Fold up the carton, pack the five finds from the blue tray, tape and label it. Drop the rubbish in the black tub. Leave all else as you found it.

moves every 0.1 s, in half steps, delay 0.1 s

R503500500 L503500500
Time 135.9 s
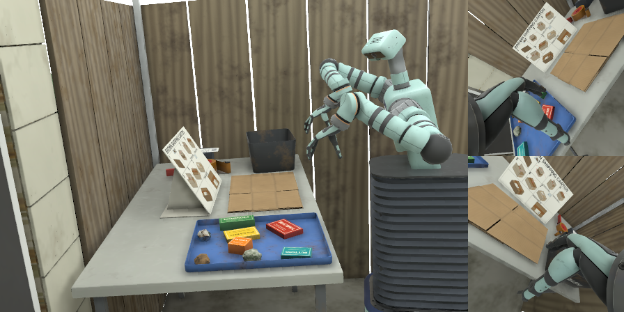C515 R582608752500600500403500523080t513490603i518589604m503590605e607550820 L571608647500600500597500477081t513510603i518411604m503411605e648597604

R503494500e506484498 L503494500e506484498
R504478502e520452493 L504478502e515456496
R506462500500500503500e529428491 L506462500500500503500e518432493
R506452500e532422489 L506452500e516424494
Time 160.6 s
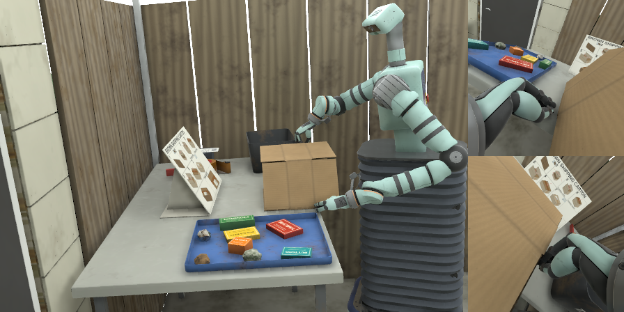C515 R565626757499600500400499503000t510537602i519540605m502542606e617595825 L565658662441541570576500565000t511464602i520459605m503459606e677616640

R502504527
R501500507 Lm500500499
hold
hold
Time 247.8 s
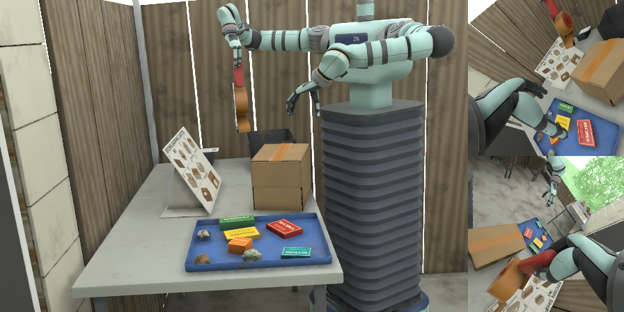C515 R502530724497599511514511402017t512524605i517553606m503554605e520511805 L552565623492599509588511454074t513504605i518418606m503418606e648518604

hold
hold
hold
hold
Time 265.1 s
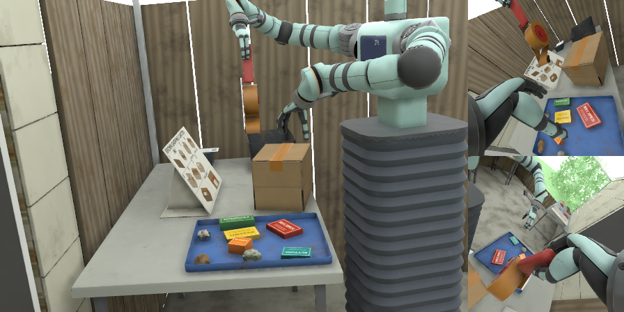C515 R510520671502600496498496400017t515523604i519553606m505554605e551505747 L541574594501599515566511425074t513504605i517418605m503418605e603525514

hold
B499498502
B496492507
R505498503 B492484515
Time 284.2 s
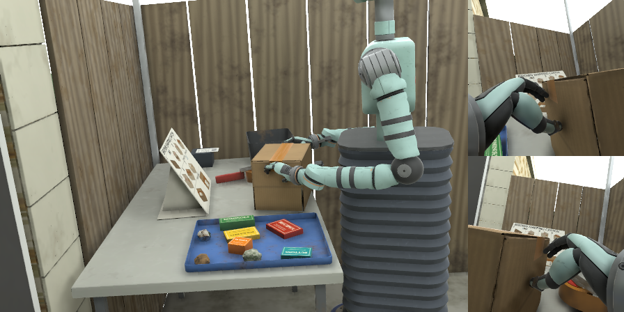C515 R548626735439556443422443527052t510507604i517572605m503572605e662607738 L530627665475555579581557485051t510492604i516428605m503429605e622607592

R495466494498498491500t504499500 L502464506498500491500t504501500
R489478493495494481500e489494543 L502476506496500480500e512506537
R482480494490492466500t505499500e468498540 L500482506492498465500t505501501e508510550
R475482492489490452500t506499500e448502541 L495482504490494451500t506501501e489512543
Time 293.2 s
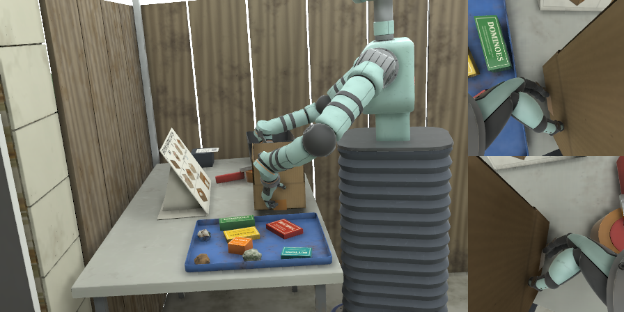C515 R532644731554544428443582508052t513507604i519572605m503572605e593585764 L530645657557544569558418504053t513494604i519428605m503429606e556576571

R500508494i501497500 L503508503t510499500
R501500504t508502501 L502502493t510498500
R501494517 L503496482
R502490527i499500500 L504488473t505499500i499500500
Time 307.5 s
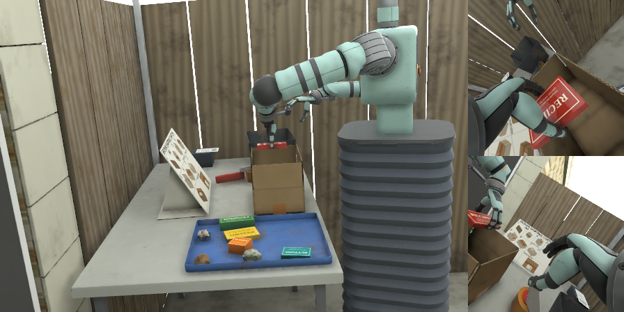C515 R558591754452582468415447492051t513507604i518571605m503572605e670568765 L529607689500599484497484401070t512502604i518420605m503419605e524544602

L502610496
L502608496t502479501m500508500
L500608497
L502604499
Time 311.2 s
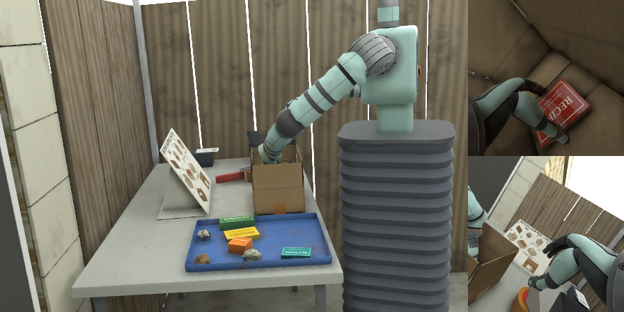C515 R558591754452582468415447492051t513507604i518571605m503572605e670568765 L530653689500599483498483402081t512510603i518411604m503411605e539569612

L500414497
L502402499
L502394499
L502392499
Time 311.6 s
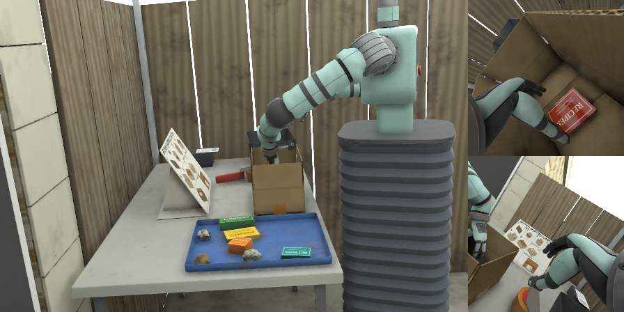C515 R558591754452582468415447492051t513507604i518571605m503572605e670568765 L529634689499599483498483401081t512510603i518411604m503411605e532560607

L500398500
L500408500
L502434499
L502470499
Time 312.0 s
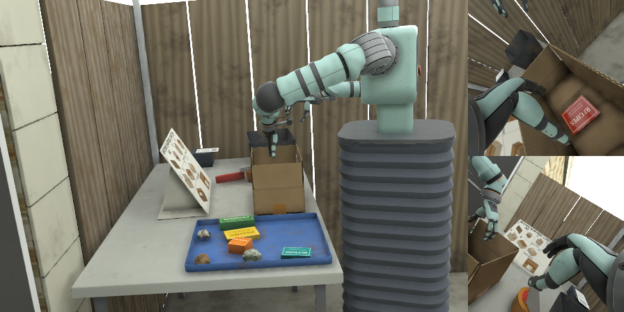C515 R558591754452582468415447492051t513507604i518571605m503572605e670568765 L529612689499599483498483401081t512510603i518411604m503411605e526547603

hold
hold
hold
L476486484506498495500t500495501i500503501m500505500
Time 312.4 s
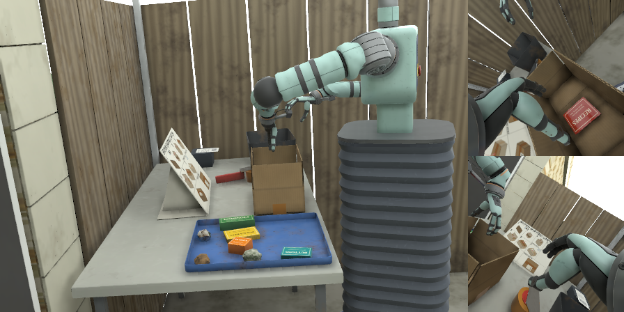C515 R558591754452582468415447492051t513507604i518571605m503572605e670568765 L529608689500599483498483402081t512510603i518411604m503411605e525544603

L449472464515494490500t500490501i500509501m500511500
L430476444521492488500t500489501i500509501m500512500
L417486429524490485500t500494500m500510500
L414506419523488484500t500495500i500505500m500505500
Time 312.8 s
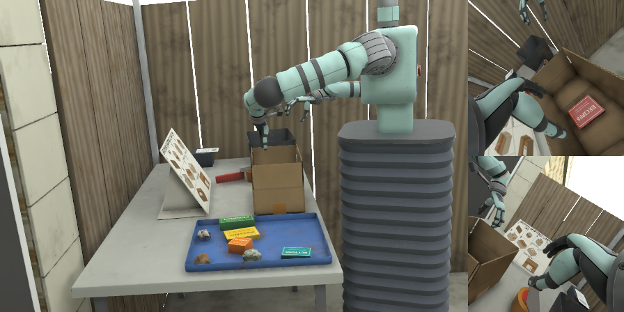C515 R558591754452582468415447492051t513507604i518571605m503572605e670568765 L517603681508600495501495400067t513500605i518420605m503421605e526544587

L416530412521488488500t500496500i500505500
L426552411515490493500t500494500m500501500
L438568414509494498500t500498500i500502500
L448578416502496506500i500501500
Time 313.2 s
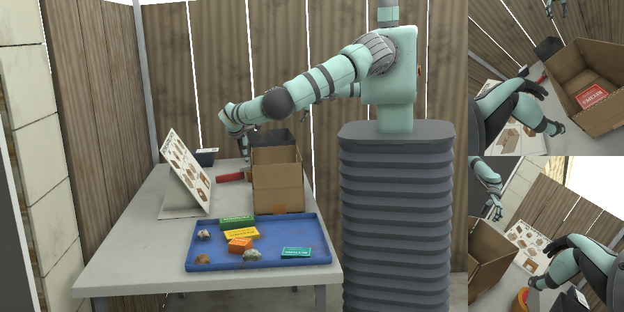C515 R558591754452582468415447492051t513507604i518571605m503572605e670568765 L502609665516598508509507401059t513496605i518424605m503425605e530551578

L456584419498496510500
L463590424492498512500
L469592429487500516500
L476584437486502517500
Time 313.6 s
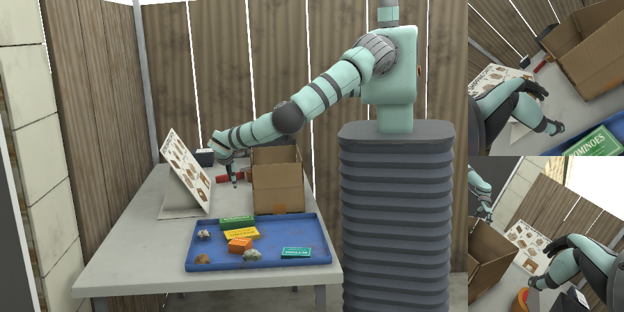C515 R558591754452582468415447492051t513507604i518571605m503572605e670568765 L491627647511599508510507401058t513495605i518425605m503425605e536560575

L483568449487502516500
L491540471493502511500
L499514490
L500502497
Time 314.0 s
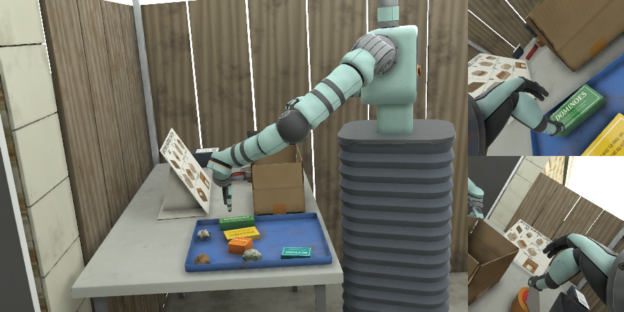C515 R558591754452582468415447492051t513507604i518571605m503572605e670568765 L486641636501600501509501400058t513495605i518425605m503425605e539566576

L500500500498500501500
hold
hold
hold
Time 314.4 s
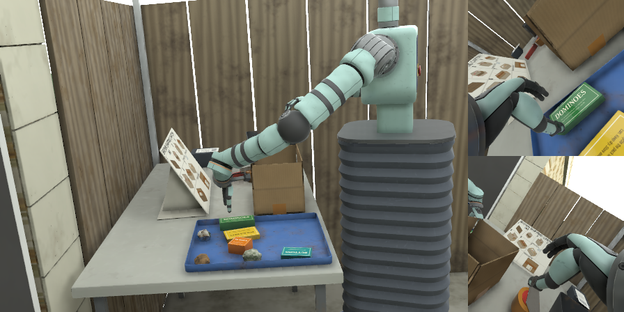C515 R558591754452582468415447492051t513507604i518571605m503572605e670568765 L486642636500600500508500400058t513495605i518425605m503425605e539566576

hold
L502530499
L500556497500498500500
L502556499
L502542499
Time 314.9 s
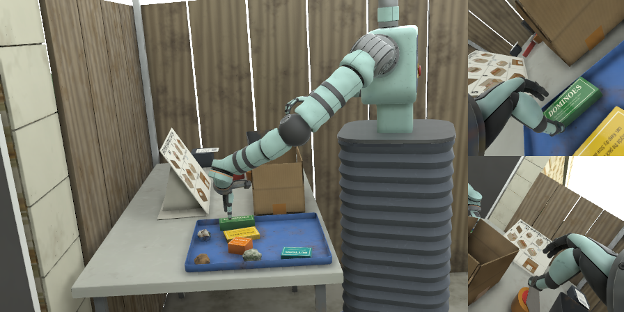C515 R558591754452582468415447492051t513507604i518571605m503572605e670568765 L486650635500600500509500400058t513495605i518425605m503425605e541570583

L502526499
L502514496
L500508494
L500510494
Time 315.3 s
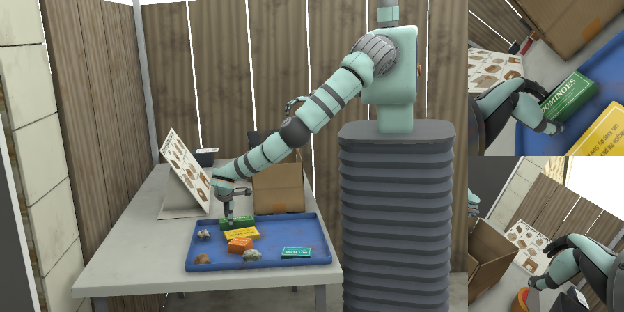C515 R558591754452582468415447492051t513507604i518571605m503572605e670568765 L486654635500600501509501400059t513495605i518424605m503425605e541572586

L502514493
L502520493i499503500
L502520493i499504501
Li499505501
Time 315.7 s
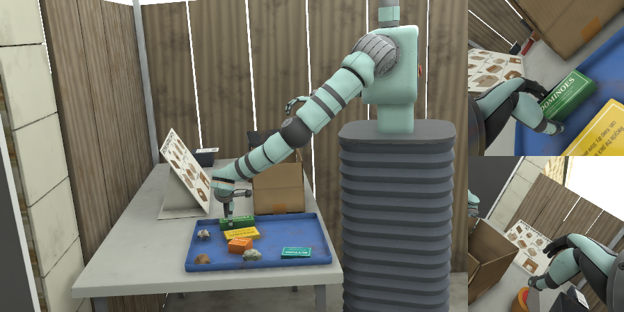C515 R559591754452582468416447492051t513507604i518571605m503572605e670568765 L486654634500600502509502400060t513495605i518422604m503425605e541572587

L502518496i499506501
Li499507501
L502514496i499508501
L502494496e493488480
L499468496i499509501e490474456
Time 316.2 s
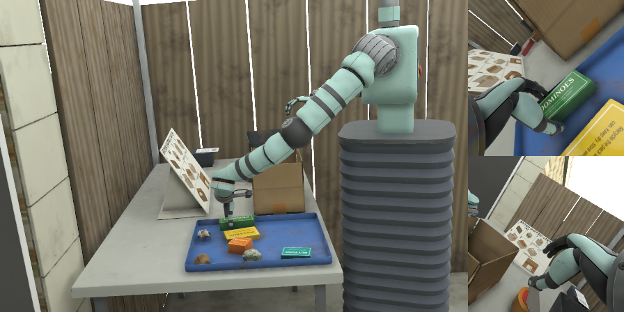C515 R558591754452582468416447492051t513507604i518571605m503572605e670568765 L486654634500600503509503400060t513495605i518422605m503425605e542573587

L499438498i500503500
L502428499i501498500
L504452499i501496500
hold
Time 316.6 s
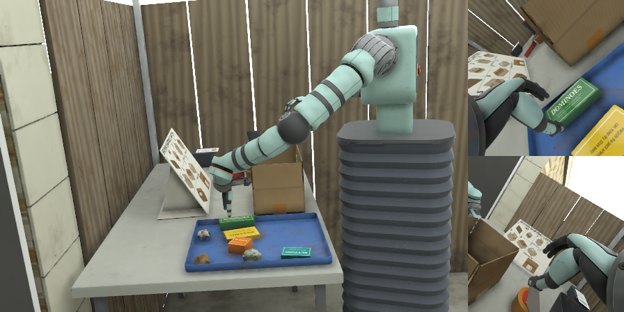C515 R558591753452582468415447492051t513507604i518571605m503572605e670568765 L486643634500600500510500400056t513496605i517429606m503425605e539566576

hold
hold
L500530503
L501556507500498500500
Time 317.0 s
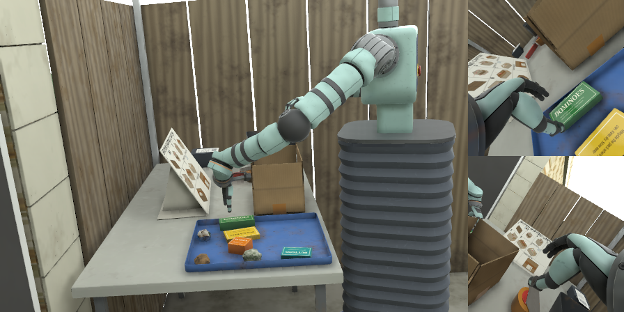C515 R558591754452582468415447492051t513507604i518571605m503572605e670568765 L486641634500600500509500400058t513496605i518426606m503425605e539565574

L502552506
L503536500
L502526499
L502520499
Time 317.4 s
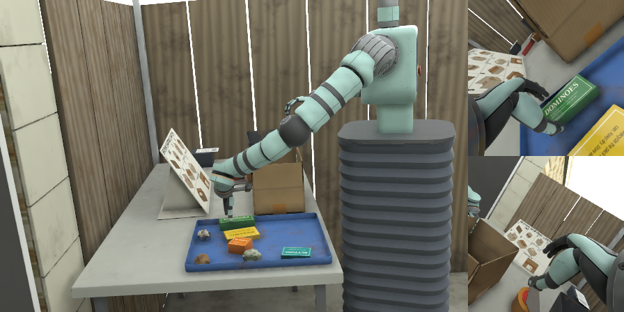C515 R558591754452582468415447492051t513507604i518571605m503572605e670568765 L486652635501600500510500401058t513496605i518426606m503425605e541571584

hold
hold
L500502494
L501502492
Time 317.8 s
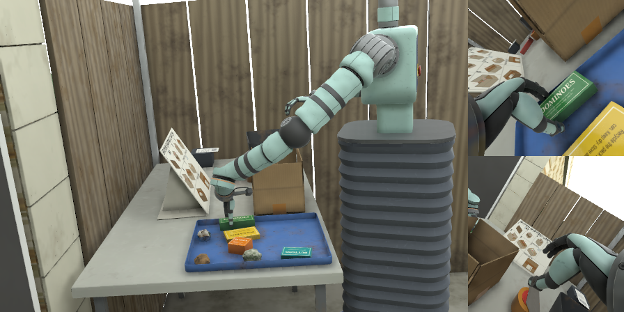C515 R558591754452582468415447492051t513507604i518571605m503572605e670568765 L486654635500600500510500401058t513496605i518426606m503425605e541572585

L502502490
L502502490
L502502493
L500504497
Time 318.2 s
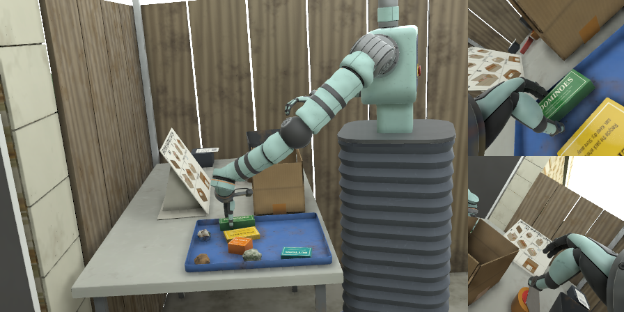C515 R558591754452582468415447492051t513507604i518571605m503572605e670568765 L486654633500600500510500401058t513496605i518426606m503425605e541572584

L499510498i500500499
L502516499
L503512500
hold
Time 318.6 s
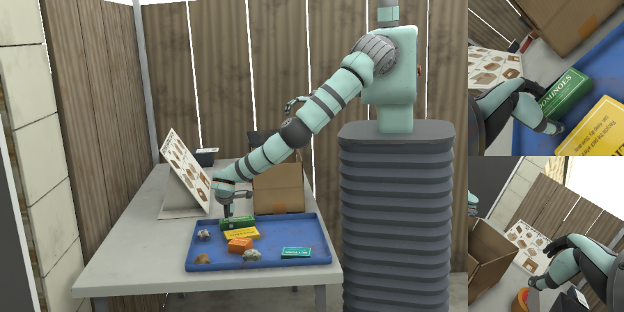C515 R558591754452582468415447492051t513507604i518571605m503572605e670568765 L487656633500600500510500401058t513496605i518426605m503425605e542573586

hold
Lt500497500i500505501m500503500
Lt500495500i500507501m500505500
Li500502501m500505500
Lt500495500m500505500
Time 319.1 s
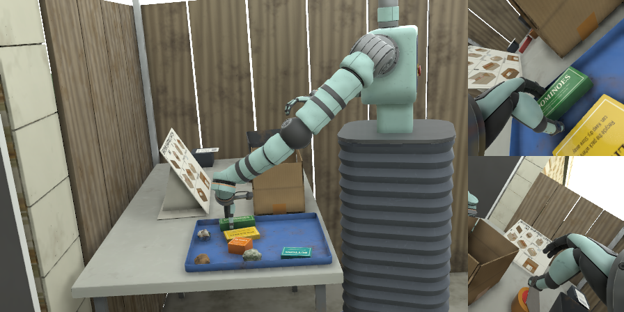C515 R558591754452582468415447492051t513507604i518571605m503572605e670568765 L487656633500600500510500401054t513494605i518428605m503427605e542573586

Lt500496500i500498500m500505500
Lt500496500m500505500
Lt500496500i500498500m500499500
Lt500496500m500498500
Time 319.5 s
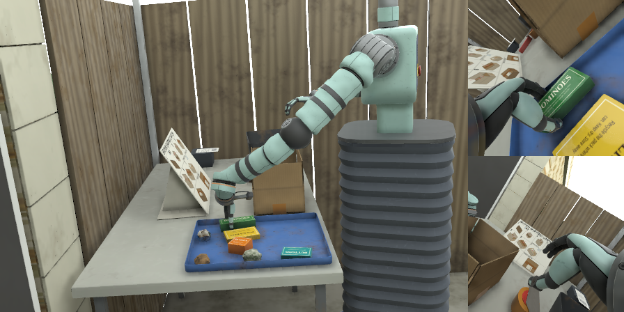C515 R558591754452582468415447492051t513507604i518571605m503572605e670568765 L487656633500600500510500401046t513489605i518428606m503433605e542573586

Lt500497500i500501500m500502500
Lt500490499i500507500m500506499
Lt501484497i499512499m500508498
Lt501482496i499511499m500508498
Lt501481496i500511499m500511498
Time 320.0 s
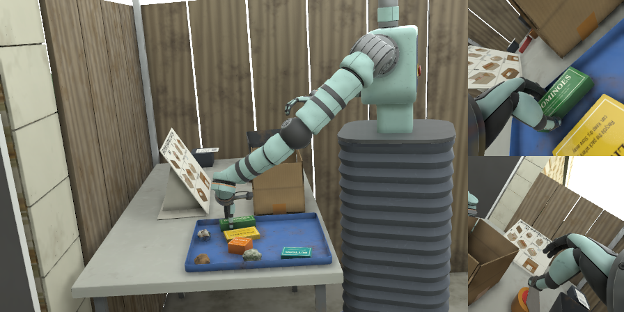C515 R558591754452582468415447492051t513507604i518571605m503572605e670568765 L487656633500600500510500401041t513485605i518431606m503432605e542573586

hold
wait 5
L499492498
L499478498
L502456499
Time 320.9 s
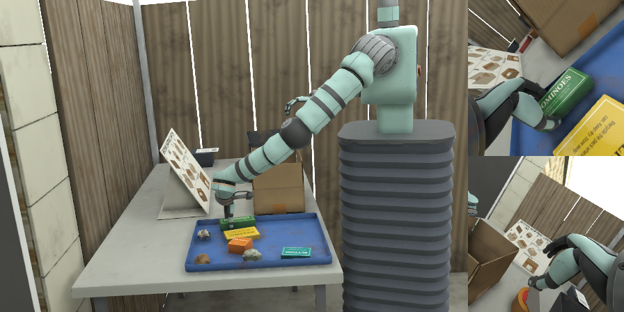C515 R558591754452582468415447492051t513507604i518571605m503572605e670568765 L486655633500600500510500401040t513485605i518432606m503433605e541572584

L504438499e490464441
L514430504502504496500
L526430509502508490500
L535422517503510487500
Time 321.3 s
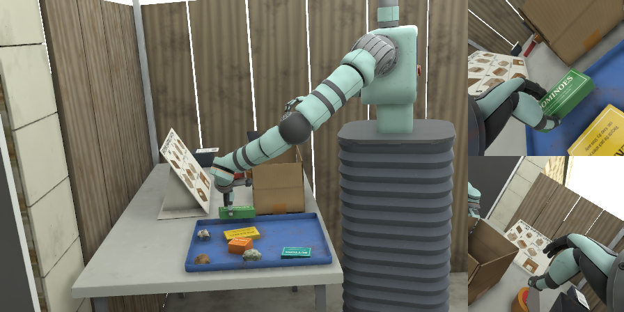C515 R558591753452582468415447492051t513507604i518571605m503572605e670568765 L488643633501600500509500400040t513485605i518432606m503433605e540566574

L542412528501512486500
L546404540503514485500
L547402550504514483500
L547406560503514485500e474454506
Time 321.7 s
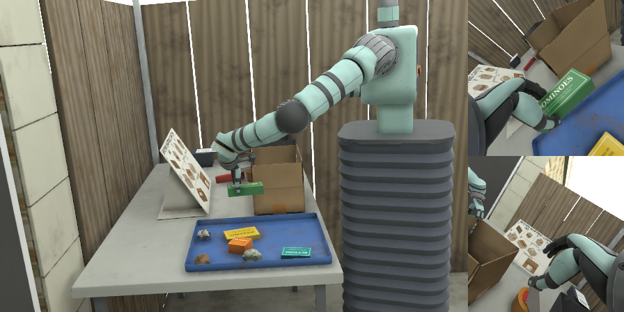C515 R558591754452582468415447492051t513507604i518571605m503572605e670568765 L497625639510600501501500400040t513485605i518432606m503433605e537556567

L547410568503514485500e470458520
L546418576503512487500e472468532
L544424583502510490500e472470542
L543432592504510492500
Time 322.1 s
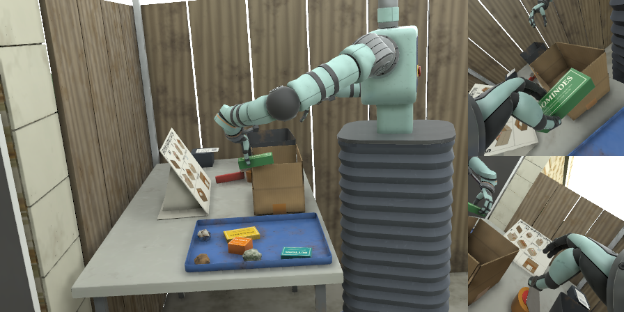C515 R558591754452582468415447492051t513507604i518571605m503572605e670568765 L507605654519598500491502400040t513485605i518432606m503433605e531547571

L544442596502508496500
L544456602
L543468607503500503500
L541482612502498509500
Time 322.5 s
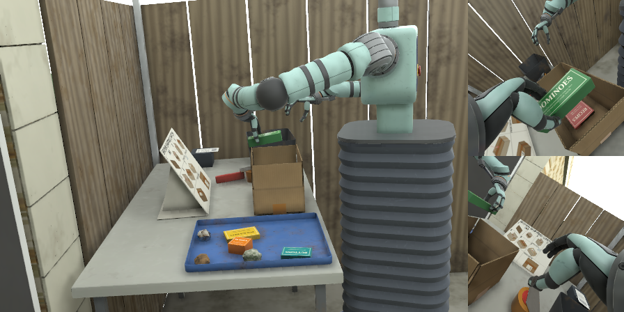C515 R558591754452582468415447492051t513507604i518571605m503572605e670568765 L517593675523597500486503401040t513485605i518432606m503433605e526543585

L541500612502494514500
L540524604500490518500
L538544596500488521500
L532556575500488521500
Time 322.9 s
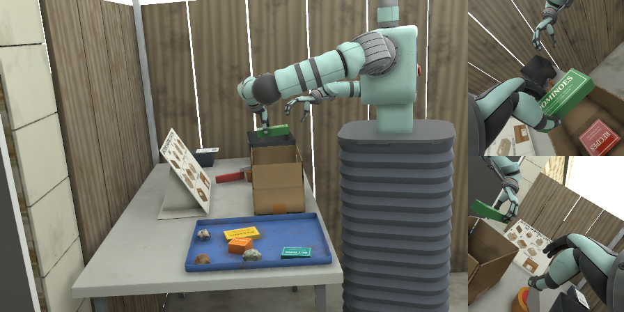C515 R558591754452582468415447492051t513507604i518571605m503572605e670568765 L526593700513599500490501401040t513485605i518432606m503433605e524542605

L525566552500488518500
L513588525500492513500
L504606505
L500612497
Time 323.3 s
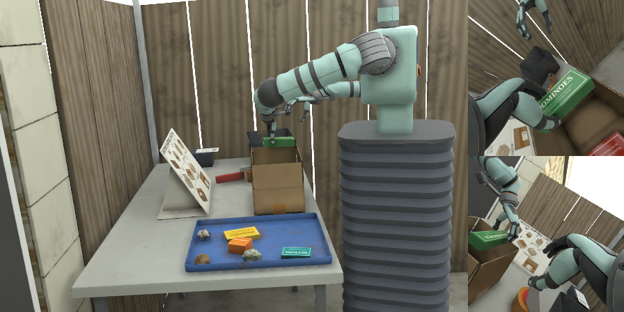C515 R558591754452582468415447492051t513507604i518571605m503572605e670568765 L531612712501600499497499400040t513485605i518432606m503433605e530552619

L499610496
L499610496t500481495m501510498
L502608496
L502600496
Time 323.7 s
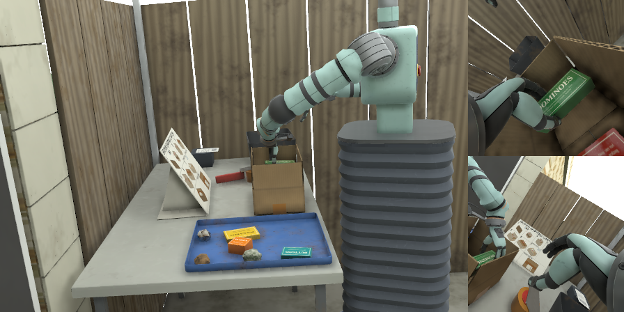C515 R558591754452582468415447492051t513507604i518571605m503572605e670568765 L531633713501600499497499400040t513485605i518432606m503433605e537562623

L499588496
L499568496
L499548496
L499530496
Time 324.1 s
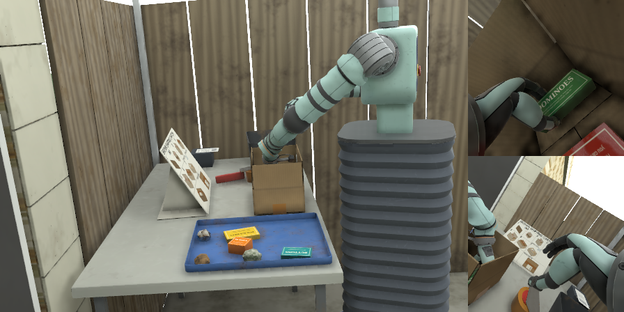C515 R558591754452582468415447492051t513507604i518571605m503572605e670568765 L531651713501600500497500400040t513485604i518433606m504433606e548572630

L499518496
hold
hold
L500502497
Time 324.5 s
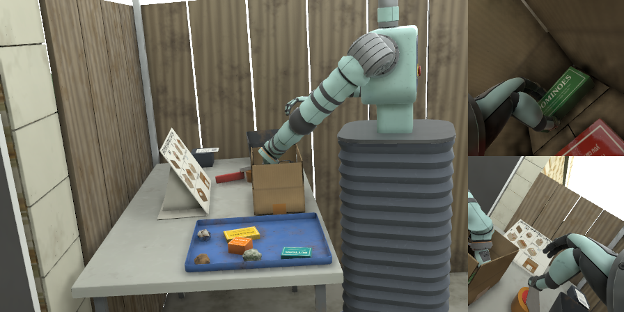C515 R558591754452582468415447492051t513507604i518571605m503572605e670568765 L531656712500600500497500400040t513485604i518433606m504433606e552573633

hold
Lt501486498i499507499m500508499
Lt500495500i500502500m500503500
Lt500501500i500499500m500499500
Lt500501500i500499500m500499500
Lt500501500i500498500m500498500
Lt500502500i500498500m500498500
Lt500507500i500494500m500494500
Lt500508500i500494500m500493500
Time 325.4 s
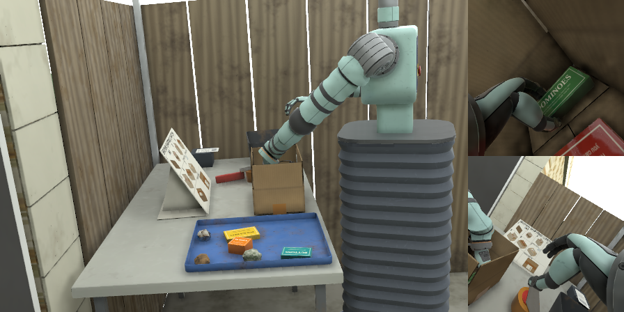C515 R558591754452582468415447492051t513507604i518571605m503572605e670568765 L531656712500600500497500400045t513488604i518430606m504431606e552573633

Li500496500m500496500
Li500500499m500499499
hold
hold
hold
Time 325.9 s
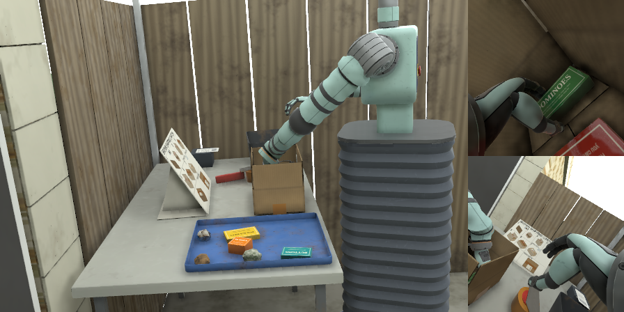C515 R558591754452582468415447492051t513507604i518571605m503572605e670568765 L531656712500600500497500400057t513495604i518426605m504426605e552573633

hold
L502498499
L500480500
L499458498e457476471
L500436497
